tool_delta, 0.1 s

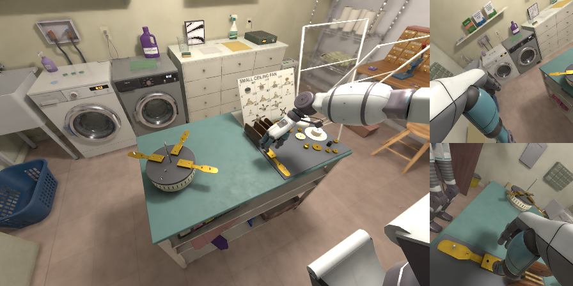R 291 608 556, -2 100 1, -96 -1 -29, 41, tips 21 27 154, 30 89 155, 6 89 155. L -592 128 60, 0 100 0, 42 0 -91, 119, tips 21 14 152, 30 -130 154, 6 -130 154. Base. Head -25 46. Camera 686, 0 72 69, 100 0 0

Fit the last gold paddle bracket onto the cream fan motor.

R501490516501502486501t500500500m500500500 L499500501500500500500 B500500500 E500500
